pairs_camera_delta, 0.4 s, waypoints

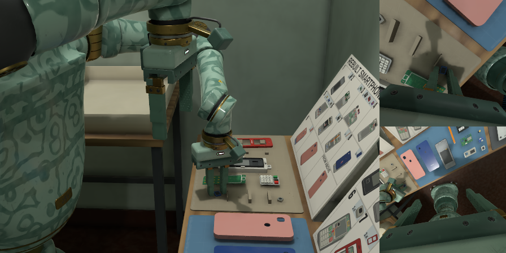R -25 -16 720, 2 92 39, -32 38 -87, 110. L 65 150 1084, 2 92 39, -96 13 -25, 21. Base. Camera 575, -2 -92 -39

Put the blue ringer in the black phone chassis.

R: position x=+1 y=+0 z=+0 | L: position x=+0 y=+0 z=+0 grip=-6 | base forward=+0 left=+0 turn_left=+0.0
